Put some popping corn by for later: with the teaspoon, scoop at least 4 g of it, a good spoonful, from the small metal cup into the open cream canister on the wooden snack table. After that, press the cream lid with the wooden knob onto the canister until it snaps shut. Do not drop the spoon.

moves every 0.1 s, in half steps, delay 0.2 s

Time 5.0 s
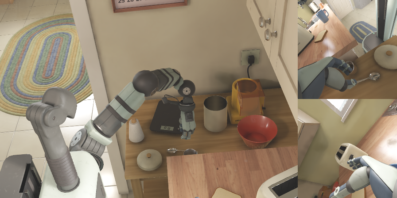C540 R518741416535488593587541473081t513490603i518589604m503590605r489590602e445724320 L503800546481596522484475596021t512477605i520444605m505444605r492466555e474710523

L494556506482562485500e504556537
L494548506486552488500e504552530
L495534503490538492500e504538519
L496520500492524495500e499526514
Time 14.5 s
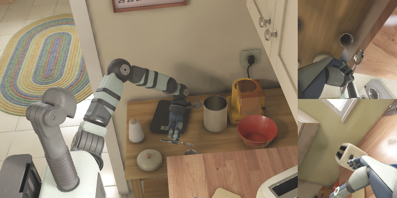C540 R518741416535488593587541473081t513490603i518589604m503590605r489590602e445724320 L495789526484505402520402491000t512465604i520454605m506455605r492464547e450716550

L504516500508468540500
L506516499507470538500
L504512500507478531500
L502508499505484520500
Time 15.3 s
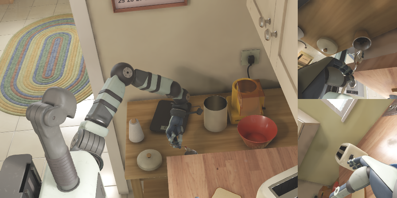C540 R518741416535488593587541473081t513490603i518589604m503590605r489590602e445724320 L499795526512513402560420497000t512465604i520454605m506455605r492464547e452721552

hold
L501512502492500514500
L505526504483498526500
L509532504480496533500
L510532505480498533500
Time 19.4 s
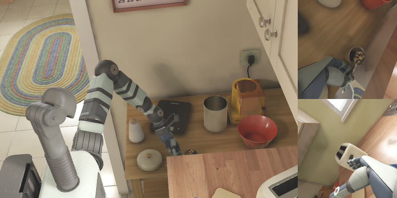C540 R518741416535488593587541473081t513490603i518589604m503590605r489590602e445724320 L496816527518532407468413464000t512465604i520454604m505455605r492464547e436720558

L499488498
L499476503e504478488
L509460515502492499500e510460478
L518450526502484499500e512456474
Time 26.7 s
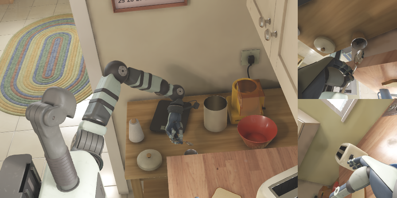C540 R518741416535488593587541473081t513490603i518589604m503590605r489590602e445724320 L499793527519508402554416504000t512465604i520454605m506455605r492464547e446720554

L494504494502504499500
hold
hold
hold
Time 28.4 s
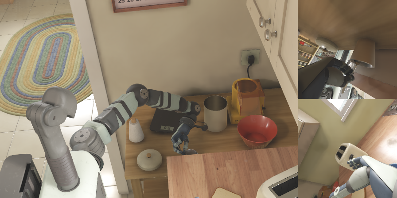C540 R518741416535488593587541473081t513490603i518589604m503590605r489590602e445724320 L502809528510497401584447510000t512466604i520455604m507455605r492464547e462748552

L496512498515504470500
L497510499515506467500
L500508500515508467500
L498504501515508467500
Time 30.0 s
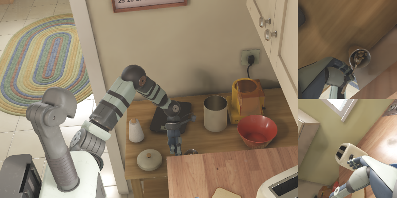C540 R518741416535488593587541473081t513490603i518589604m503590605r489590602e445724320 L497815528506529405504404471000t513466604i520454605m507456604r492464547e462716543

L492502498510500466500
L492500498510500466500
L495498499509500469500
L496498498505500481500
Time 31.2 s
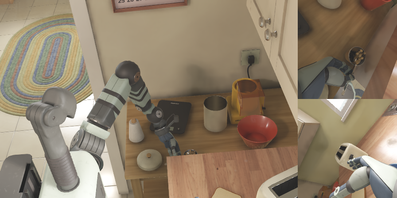C540 R518741416535488593587541473081t513490603i518589604m503590605r489590602e445724320 L495816527519535408468414461000t513465604i520454605m507456604r492464547e458714545

hold
hold
L498488501
L502474503500498500500
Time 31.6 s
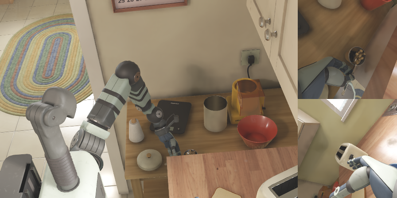C540 R518741416535488593587541473081t513490603i518589604m503590605r489590602e445724320 L495816527519535408468414461000t513465604i520454605m507456604r492464547e458714545

L511460514500492500500
L519452528500484500500
L525450538500480500500
L531452544500478500500
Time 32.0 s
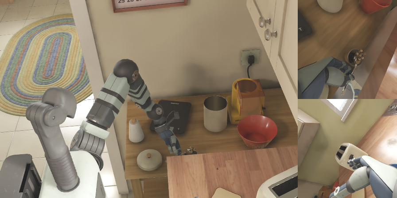C540 R518741416535488593587541473081t513490603i518589604m503590605r489590602e445724320 L497810530523535409470414459000t513465604i520454605m507456604r492464547e455709543

L535458547500480500500
L538462547499482498500
L538468547499482498500
L537470550500482500500
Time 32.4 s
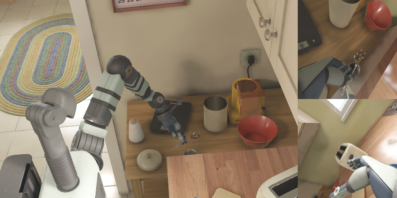C540 R518741416535487593587541473081t513490603i518589604m503590605r489590602e445724320 L504801539535535413476414455000t513465604i520454605m507456604r492464547e451706543

L538472552500482500500
L540474551502482499500
L540476551502482499500t500481491i499507496m498508496
L541478552500482500500
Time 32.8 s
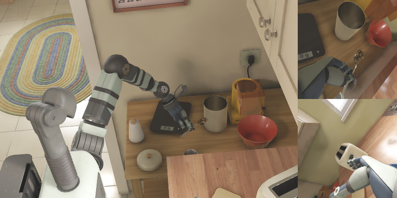C540 R518741416535488593587541473081t513490603i518589604m503590605r489590602e445724320 L515794552548535419483414453000t513465604i520454605m507456604r492464547e449707545

L541480552499480498500
L538482552499480498500
L539484554502478499500
L540486551502476499500
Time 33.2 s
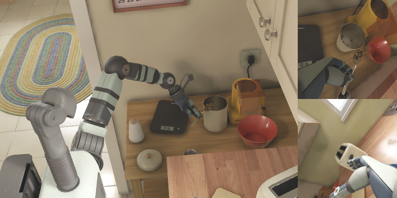C540 R518741417535488593587541473081t513490603i518589604m503590605r489590602e445724320 L524790564559534427490413451000t513465604i521454604m505456604r492464547e449711548

L530490538500478500500
L519494524500484500500
L509496511502490499500
L502496503i498506498m499507496
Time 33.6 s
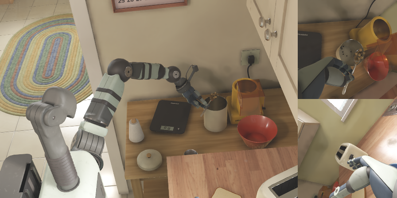C540 R518741417535488593587541473081t513490603i518589604m503590605r489590602e445724320 L533788574570535437498414450000t513465604i521454604m505456604r492464547e451715549

hold
hold
hold
L501498497486496504500t501483492i498508497m500507497
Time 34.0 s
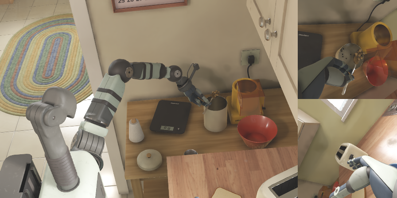C540 R518741417535488593587541473081t513490603i518589604m503590605r489590602e445724320 L534788576572535440499414449000t512465604i520453605m505455604r492464547e451715549

L502496496471490506500
L502496499466488509500
L502496499466490509500
L501496497465490507500
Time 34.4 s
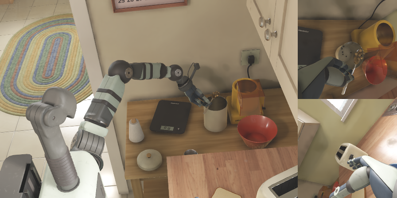C540 R518741416535488593587541473081t513490603i518589604m503590605r489590602e445724320 L534788575573529439504408462000t512465604i520453605m505455605r492464547e449720553

L501496497466490506500
L501498497469490507500
L502498499469488507500
L502498499466486506500
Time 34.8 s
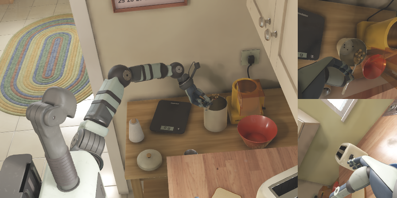C540 R518741417535488593587541473081t513490603i518589604m503590605r489590602e445724320 L536787575577518438513402488000t513465604i520453605m505455605r492464547e448729557

L502498499465486504500m499508496
L502498499468486505500
L502498499468486505500
L503498501468486505500
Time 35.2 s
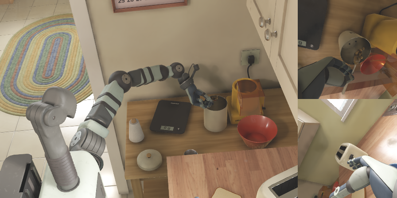C540 R518741417535488593587541473081t513490603i518589604m503590605r489590602e445724320 L537787575582506443517403514000t512465604i520453605m505455605r492464547e446738560

L501496502468484505500
L501494502469484502500
L504494502469484502500
L505494504470482504500
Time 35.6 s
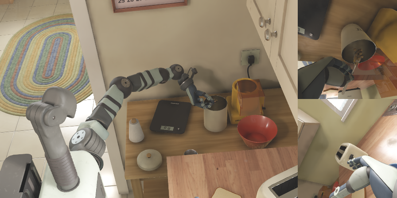C540 R518741417535488593587541473081t513490603i518589604m503590605r489590602e445724320 L538787576588497453518410540000t512465604i520453605m505455605r492464547e445746561

L503492505469482502500
L502492503469482502500
L502492503472484503500
L503492501482490501500
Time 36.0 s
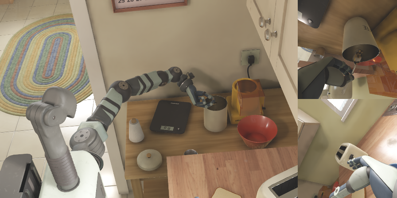C540 R518741417535488593587541473081t513490603i518589604m503590605r489590602e445724320 L540786578594490467514423562000t512465604i520453605m505455605r492464547e443751562

hold
hold
hold
hold
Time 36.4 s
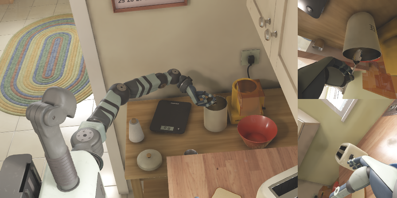C540 R518741417535488593587541473081t513490603i518589604m503590605r489590602e445724320 L540785579596488474511430571000t512465604i520453605m505455605r492464547e443753562

hold
L498496497
hold
Lt500483492
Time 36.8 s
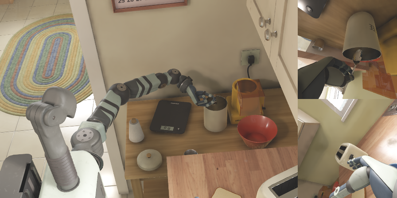C540 R518741417535488593587541473081t513490603i518589604m503590605r489590602e445724320 L540785579596488474511430571000t512465604i520453605m505455605r492464547e443753562

L496496498
hold
L498494497
L498478497
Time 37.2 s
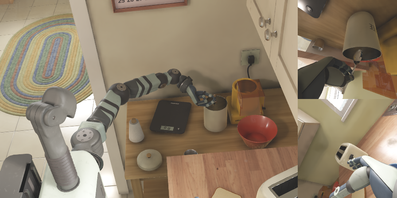C540 R518741417535488593587541473081t513490603i518589604m503590605r489590602e445724320 L540785579596488474511430571000t512465604i520454604m505455605r492464547e443752562

L497460495
L495456491500498504500
L492458491500498512500
L488468488501496518500
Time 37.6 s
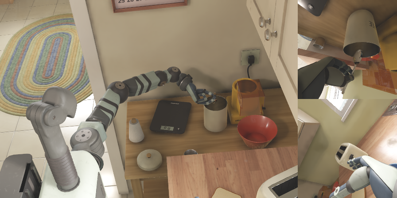C540 R518741417535488593587541473081t513490603i518589604m503590605r489590602e445724320 L540781579596488474510430571000t512465604i520454604m505455605r492464547e441750562

L484480484503494524500
L479486480504492530500
L475488478504492535500
L471492475504492535500e501466495
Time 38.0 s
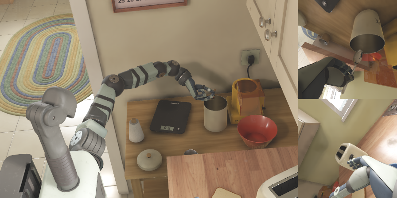C540 R518741417535488593587541473081t513490603i518589604m503590605r489590602e445724320 L538775577597501477517431571000t512465604i520454604m505455605r492464547e438741563

L469498472503492536500
L466504471504490537500
L466508471504490537500
L465512469503492536500
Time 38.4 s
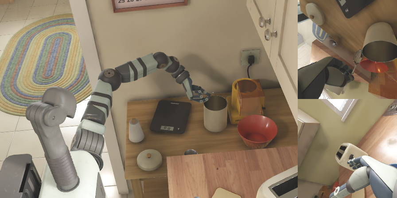C540 R518741417535488593587541473081t513490603i518589604m503590605r489590602e445724320 L532776572594531485532436570000t512465604i520454604m505455605r492464547e437731561

L465518469505492536500
L465522469504490535500
L464526468503490536500
L465532469503492536500
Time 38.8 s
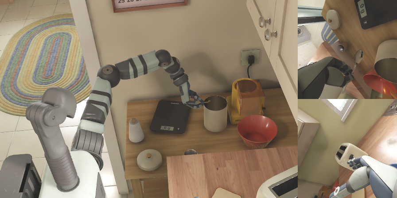C540 R518741417535488593587541473081t513490603i518589604m503590605r489590602e445724320 L525780567585552492542443570000t512465604i520454604m505455605r492464547e437727560

L467538468504492537500
L467542468505490536500
L468546470504490535500
L469552472502492534500
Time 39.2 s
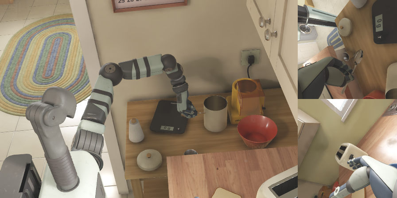C540 R518741417535488593587541473081t513490603i518589604m503590605r489590602e445724320 L516789560565576501552455573000t512465604i520454604m505455605r492464547e442724557

L472556473503492536500
L473562474503490536500
L477566477504490535500
L480568479504492535500
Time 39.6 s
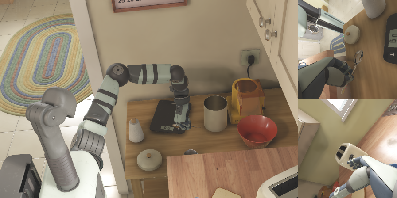C540 R518741417535488593587541473081t513490603i518589604m503590605r489590602e445724320 L509802554541591507557468576000t512465604i520454604m505455605r492464547e451725554

L481574481504492535500
L484572484502492531500
L489556490502494520500
L494540494501496509500
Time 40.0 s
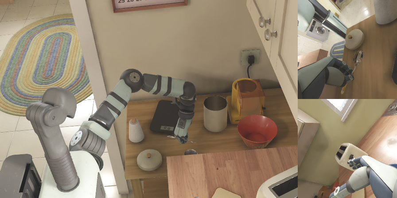C540 R518741416535488593587541473081t513490603i518589604m503590605r489590602e445724320 L505816551518598512559480578000t512465604i520454604m505455605r492464547e461729549

L496526498
L497514499500500500500
hold
L499500498
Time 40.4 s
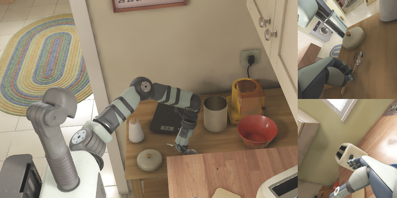C540 R518741416535488593587541473081t513490603i518589604m503590605r489590602e445724320 L503827549508599512558485580000t512465604i520454604m505455605r492464547e468736546

hold
hold
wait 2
L498498501
hold
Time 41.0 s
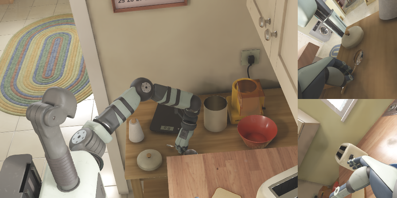C540 R518741416535488593587541473081t513490603i518589604m503590605r489590602e445724320 L503827549508599513558485580000t512465604i520454604m505455605r492464547e468736546

hold
Lt500485494i499506498m499507497
Lt500494498i500503499m500503499
Lt500501500i500500499m501500500
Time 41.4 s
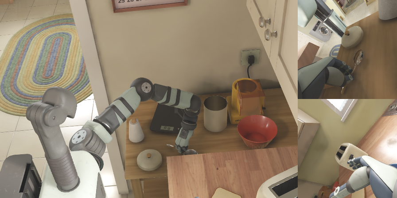C540 R518741416535488593587541473081t513490603i518589604m503590605r489590602e445724320 L503827550508599513558485580000t512465604i520454604m505455605r492464547e468736546

Li500499500m501499500
Lm500499500
Lt500500499i500499500m500499499
Lt500501500i500498500m500498500
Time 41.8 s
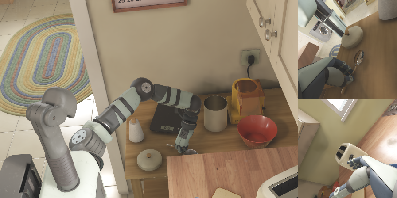C540 R518741416535488593587541473081t513490603i518589604m503590605r489590602e445724320 L503827550508599513558485580001t512467604i520452605m505454605r492464547e468736546

Lt500507500i500493500m500493500r500501502
Lt500511500i500491500m500492500r500501504
Lt500508500m500494500r500501504
Li500497501r500501505
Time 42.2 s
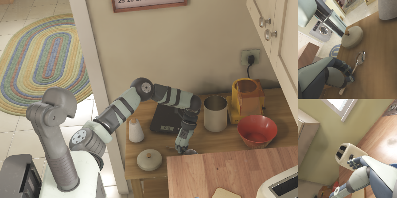C540 R518741416535488593587541473081t513490603i518589604m503590605r489590602e445724320 L503827550508599513558485580006t512469604i520449605m505451605r492464548e468736546

Li500500501r500501504
Li500502500
L497488499r500500502
L497474499t501502501i500499500m500498501
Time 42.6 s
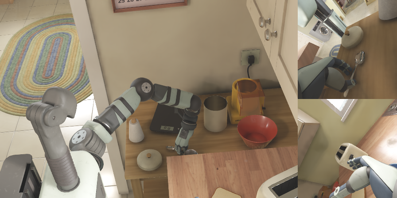C540 R518741416535488593587541473081t513490603i518589604m503590605r489590602e445724320 L503827550508599513558485580020t512477604i520443605m505445605r492466554e468736546

L492472498503508501500t501505500i500495500m500494500
L485476495505520501500t500505500i500494500m500494500
L476478491508530502500t500504500
L469476488511534503500
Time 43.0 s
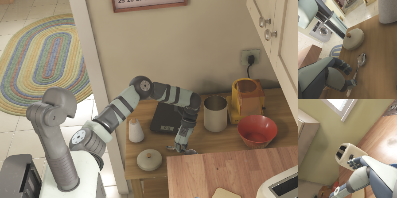C540 R518741417535488593587541473081t513490603i518589604m503590605r489590602e445724320 L502823549509599514562484577026t513480604i520441605m505441605r492466555e467732545

L465474488511536503500
L461476489509536504500
L457478486509536504500
L454480486511536503500
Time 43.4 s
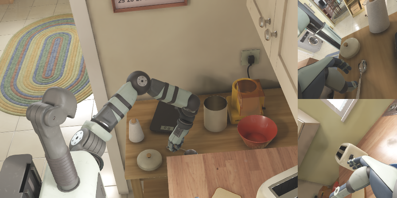C540 R518741416535487593587541473081t513490603i518589604m503590605r489590602e445724320 L496818547511598518580480557032t512483605i520438605m505439605r492466555e465724545

L451482485511536503500e485468495
L451484485509536504500
L454486486509536504500
L452486487511536503500e493464481
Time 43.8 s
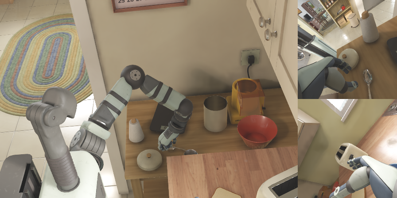C540 R518741416535487593587541473081t513490603i518589604m503590605r489590602e445724320 L486814545514596522593479531032t512483605i520438605m505439605r492466555e460717544

L451488485512536504500e497462476
L453488484511536503500
L457492486509536504500
L459494490509536504500
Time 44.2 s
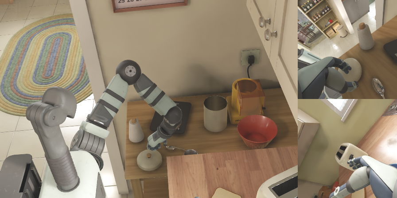C540 R518741416535487593587541473081t513490603i518589604m503590605r489590602e445724320 L476811541519595526598480503032t512483605i520438605m505439605r492466555e458710541

L462494490511536503500
L467496492511534503500
L476498491508528502500
L485498495505520501500
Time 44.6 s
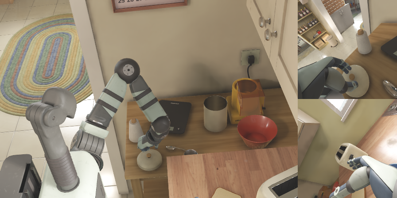C540 R518741416535488593587541473081t513490603i518589604m503590605r489590602e445724320 L467810539524593527595483474032t512483605i520438605m505439605r492466555e459707538

L490498499504512502500
L493500500501506502500
hold
hold
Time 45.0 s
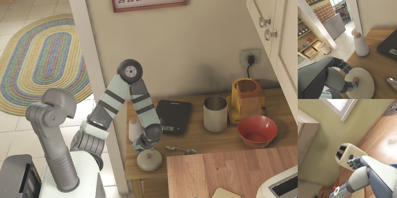C540 R518741416535487593587541473081t513490603i518589604m503590605r489590602e445724320 L464809538526593527591486461032t512483605i520438605m505439605r492466555e461707536

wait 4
L500500500
hold
L498500501
hold
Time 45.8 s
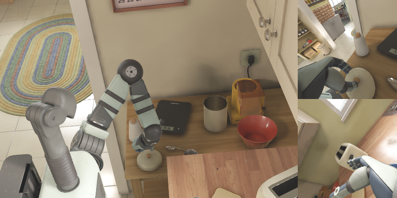C540 R518741416535487593587541473081t513490603i518589604m503590605r489590602e445724320 L464810538526593527591486460032t512483605i520438605m505439605r492466555e461707536

hold
L500514500
L500534500
L503540501
L503534501
